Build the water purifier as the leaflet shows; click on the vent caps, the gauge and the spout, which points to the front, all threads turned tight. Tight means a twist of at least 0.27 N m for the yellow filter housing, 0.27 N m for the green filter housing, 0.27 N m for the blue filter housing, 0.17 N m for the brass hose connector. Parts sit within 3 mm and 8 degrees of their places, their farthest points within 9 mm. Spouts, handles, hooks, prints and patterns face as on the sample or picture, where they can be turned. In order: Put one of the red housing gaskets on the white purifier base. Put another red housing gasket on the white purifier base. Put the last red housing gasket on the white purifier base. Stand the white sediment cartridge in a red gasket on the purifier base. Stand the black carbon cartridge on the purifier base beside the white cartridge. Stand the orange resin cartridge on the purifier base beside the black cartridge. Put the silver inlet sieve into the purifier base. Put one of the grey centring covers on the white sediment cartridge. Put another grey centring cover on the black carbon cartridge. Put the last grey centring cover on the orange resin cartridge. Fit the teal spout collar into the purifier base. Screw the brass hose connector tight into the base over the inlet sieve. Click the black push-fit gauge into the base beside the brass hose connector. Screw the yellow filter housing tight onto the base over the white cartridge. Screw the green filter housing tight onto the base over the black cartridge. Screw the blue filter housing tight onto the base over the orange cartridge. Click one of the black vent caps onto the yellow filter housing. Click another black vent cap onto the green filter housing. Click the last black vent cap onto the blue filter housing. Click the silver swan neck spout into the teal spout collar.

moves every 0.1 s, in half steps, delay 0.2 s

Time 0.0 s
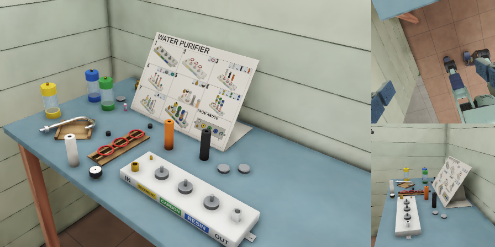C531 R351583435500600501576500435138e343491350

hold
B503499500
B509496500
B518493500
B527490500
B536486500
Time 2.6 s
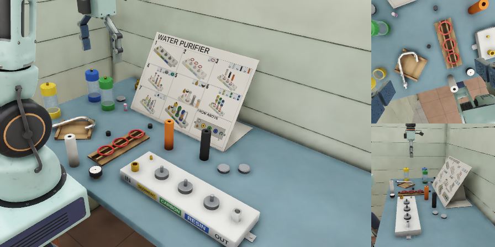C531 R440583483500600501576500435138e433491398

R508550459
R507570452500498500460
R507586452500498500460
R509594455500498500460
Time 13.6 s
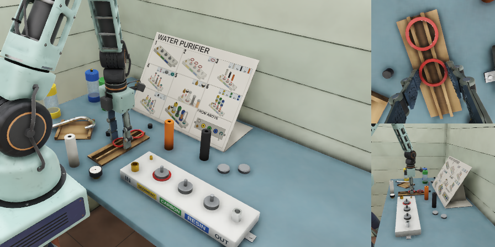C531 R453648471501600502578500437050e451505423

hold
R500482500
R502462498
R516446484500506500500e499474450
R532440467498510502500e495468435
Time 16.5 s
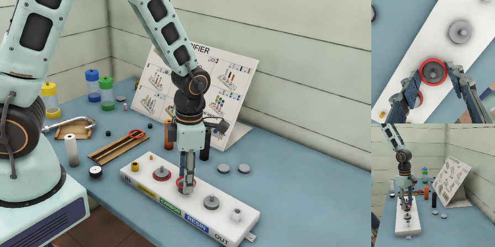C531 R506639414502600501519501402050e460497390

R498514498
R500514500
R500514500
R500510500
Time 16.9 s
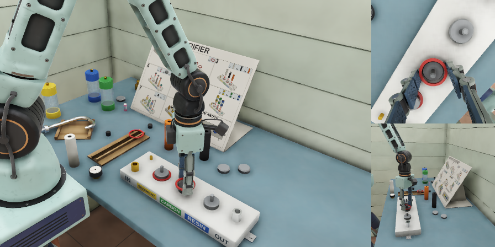C531 R506641414502600501519501402050e461498391

hold
hold
R500500500498498500514
hold
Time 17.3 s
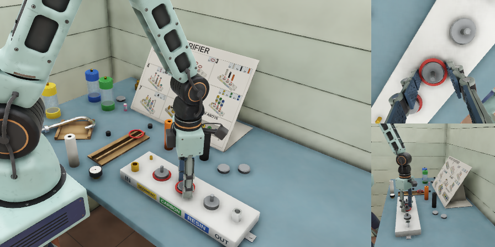C531 R506643415502600501519501402050e463499392

R500500500500500500500
hold
hold
R500488502
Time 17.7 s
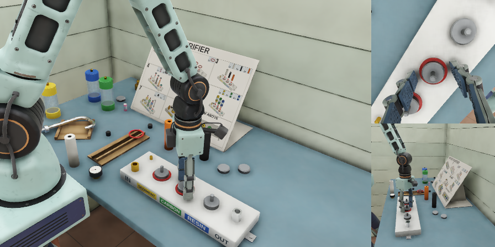C531 R506643415502600500520500402064e463499392

R500470502
R491450511500496500500
R481436530500490500500
R466440553500486500500
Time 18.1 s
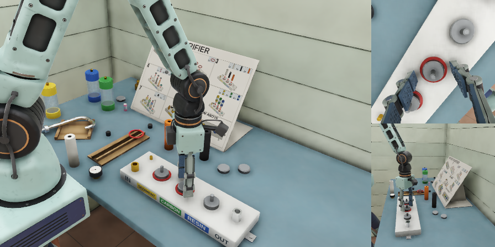C531 R506640415502600500519500402064e461498391

R454452572500482500506
R447468585500478500500
R445480589500476502500
R444490591500472502500
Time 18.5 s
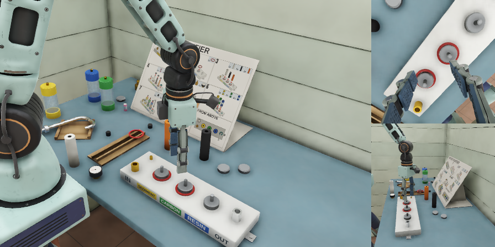C531 R499627425502600501529500404065e449493391

R444496593500470502500
R446502591500472500500e515510528
R444508593502470500500
R446512593502472502500
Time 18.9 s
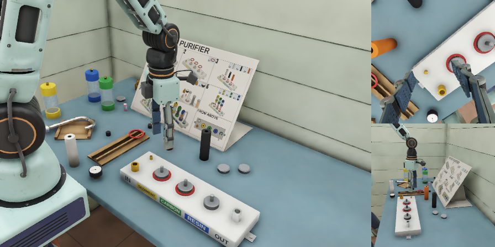C531 R486624448502600500550499414070e448494398

R446518591502474502500
R447526589502474502500
R449534587502476500500
R454546578502480500500
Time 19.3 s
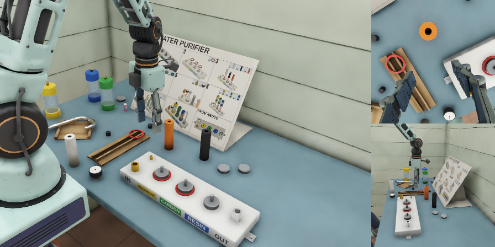C531 R474628468501600500567499426070e453499409

R464556561502486500500
R476554538502492500500
R490544517502496500500
R500526504
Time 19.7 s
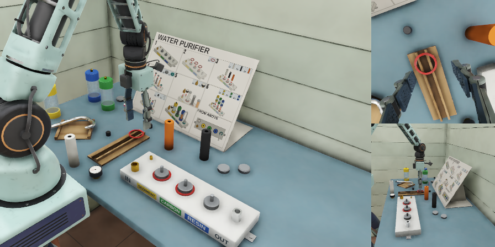C531 R465637483501600500576499435070e456505420

R500510500
hold
hold
R502500500
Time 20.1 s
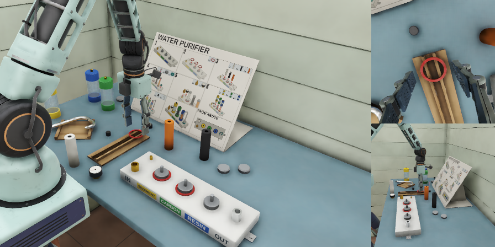C531 R464643485501600501578500437070e457509425

R500504500
R498510498
R498518498
R498522498
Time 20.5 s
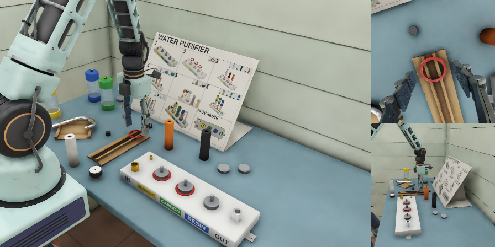C531 R464644485501600501577500437070e457509425

R500518498
R500510500
hold
hold
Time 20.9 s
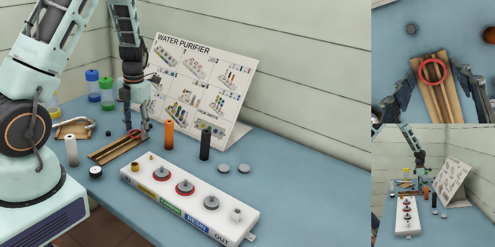C531 R464648485501600501577500437070e458511427

R500500500500500500480
hold
hold
hold
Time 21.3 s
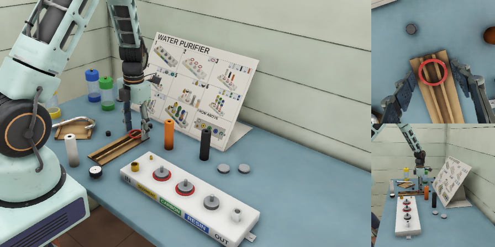C531 R464648485501600501577500437058e458511428

hold
hold
R500482500
R502462496
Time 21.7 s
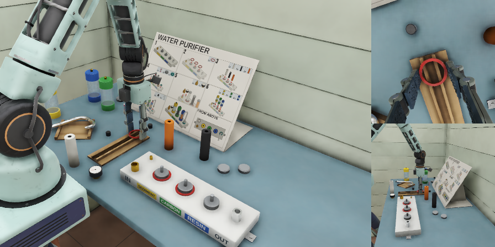C531 R464648485501600501577500437050e458511428

R512446481500506500500
R524440462500512500500
R538446442500516500500
R550456429500520502500
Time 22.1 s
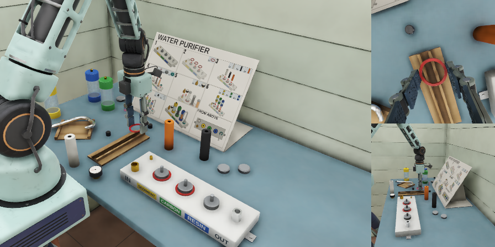C531 R466637481501600502575500433050e455504419

R556466421500526502500
R559472418498530500500
R559478418498532500500
R561482416498534500500
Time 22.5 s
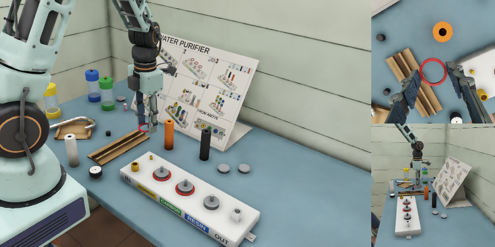C531 R478629464501600502561501421050e452498405

R561486414498534500500
R561488418498534500500
R563492418498536500500
R561494418498536500500
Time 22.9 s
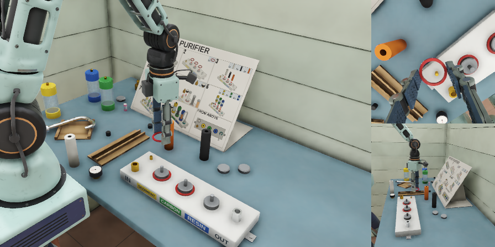C531 R491626445501600501538501408050e450494396

R561496418498536500500e509498473
R561498418500536498500e515500473
R563504416500532498500e518504480
R563510418498530500500e526508485
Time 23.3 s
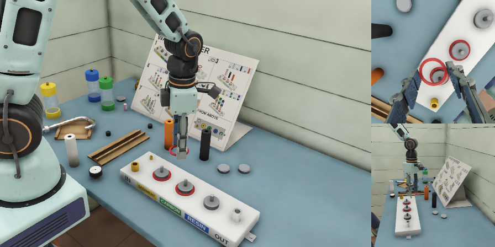C531 R505625426501600501512501401050e451494390

R560516422498526500500
R560524422498524498500
R551538435498518498500
R537550450498514500500
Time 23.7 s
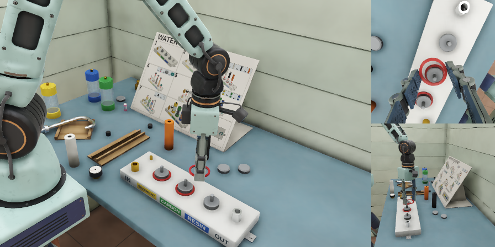C531 R518628409501600501491501400050e458496387

R521546472
R507534491500502498500
R500518500
hold
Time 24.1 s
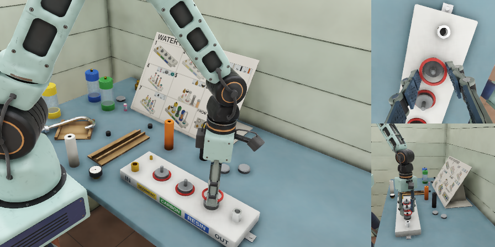C531 R523637401501600500485500401050e466500386

hold
hold
R498504502
R498506502
R498506500
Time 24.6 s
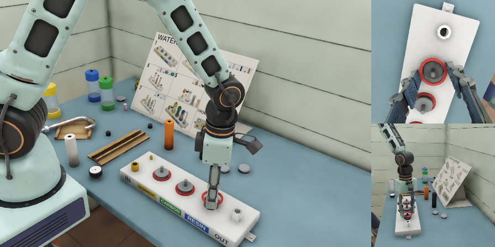C531 R523638401502600500484500401050e468501386

R500506500
R500510500
R500512500
R500514500
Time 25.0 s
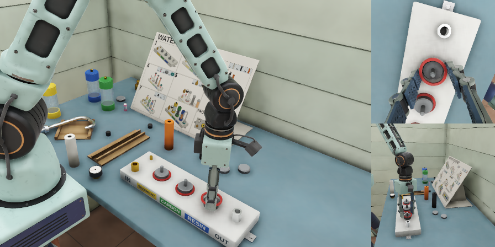C531 R523640401502600500485500401050e469502387

R500516500
hold
hold
hold
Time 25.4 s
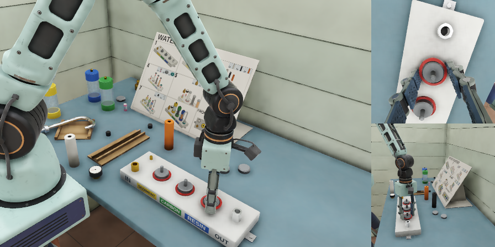C531 R523643401502600500485500401050e471503387

R500500500
R500500500500500500514
hold
hold
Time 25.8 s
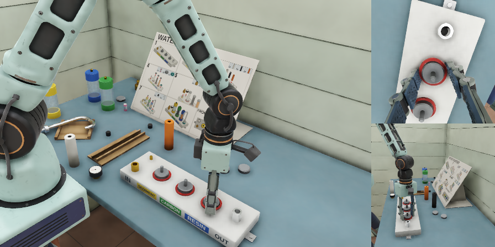C531 R523643401502600500485500401050e471503387

hold
R500498500
R500482500
R496462502
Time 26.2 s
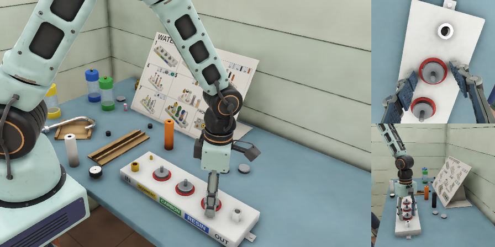C531 R523643401502600500485500401064e471503387

R481440510502500500500
R462426518504500500500
R445424528508500501500
R436430538510500503500
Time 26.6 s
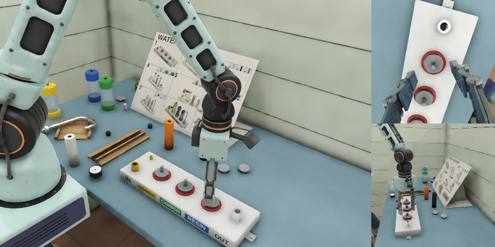C531 R519631404502600502485502401064e460497386

R429438549512502503500
R430452551514502503500
R456472534
R487492511504500502500
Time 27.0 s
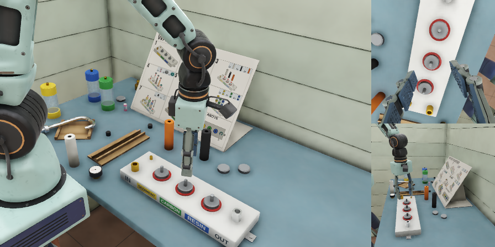C531 R506618412502600509484509402064e444492384

Re499500508
hold
hold
R500500498e497500510
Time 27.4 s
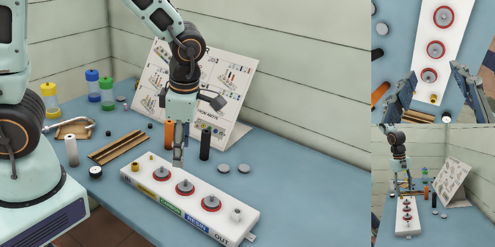C531 R502616415501599512484512402064e438490384

Re495500514
hold
Re497500510
hold
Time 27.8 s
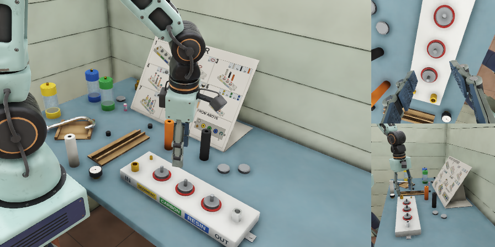C531 R502616415501599512484512402064e438490386

Re497500512
hold
Re495500512
hold
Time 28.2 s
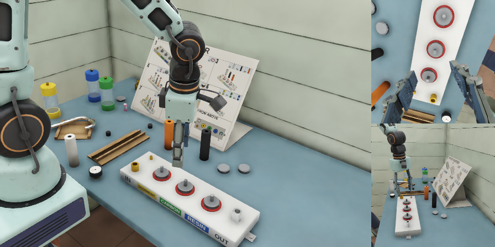C531 R502616415500599512484512402064e437490389

Re495500514
Re494500517
Re494502517
Re494502519
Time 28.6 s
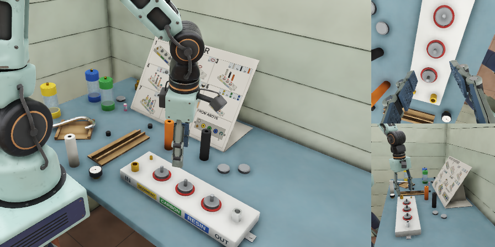C531 R502616415500599512484512402064e436491392

R500500502500500498484e492502517
R473490523504502498500e479492474
R443480550508504497500e471488409
R423478566510506497500e476492381
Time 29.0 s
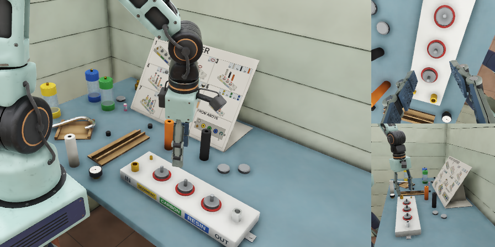C531 R502616416501599512483512402062e435491394

R420484572511506495500
R422492574507508495500
R424498573503510494500
R422502572497510494500
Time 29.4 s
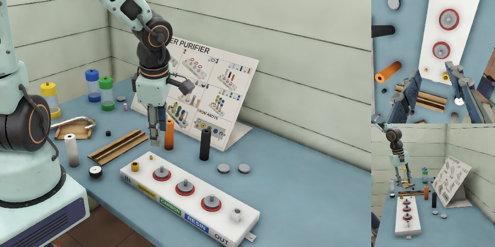C531 R485612430505598519480520404048e430489374

R421504568494510495500
R419508566491510493500
R415510564487512493500
R410514557485512492500
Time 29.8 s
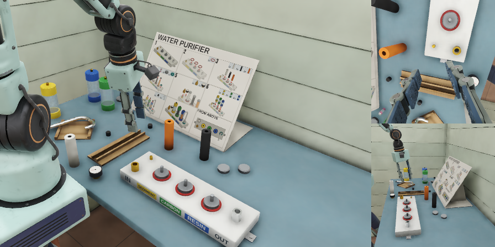C531 R468613446512598515474518405048e427489374

R407514547485512492500
R403512526485510492500
R397512505485510492500
R400512478487510493500
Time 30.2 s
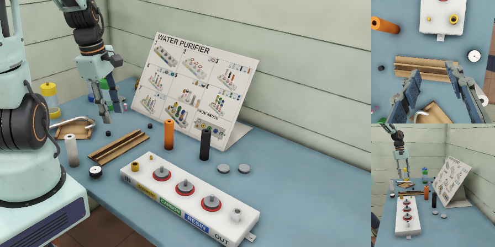C531 R445616458520598500466507406048e424490392

R410510457491508493500
R429512448492506495500
R449514452
R469520467
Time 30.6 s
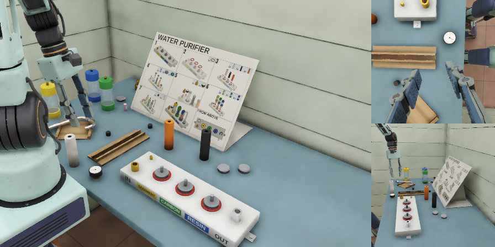C531 R426618451526596491461502408048e420490395

R486524482498502502500
R497518494
R500506500500500500500
hold
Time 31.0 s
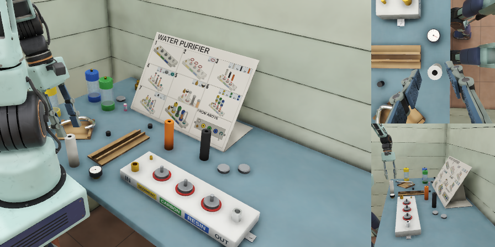C531 R421623446526596489460500408048e418491396

R500500500
hold
R500508500
R498518500500500502500e489502513
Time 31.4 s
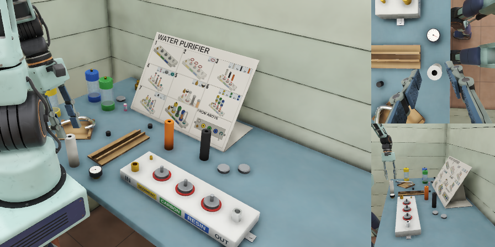C531 R421623446526596490460501408048e418491396

R498532500
R500544500
R502538500
R500524500
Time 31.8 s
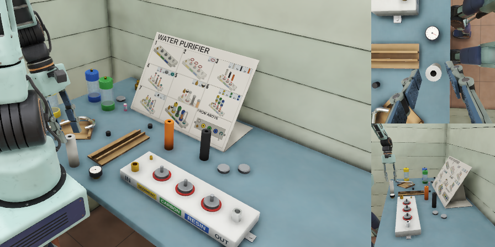C531 R421629446525596490460500408048e415492402

hold
hold
R500500500500500500474
hold
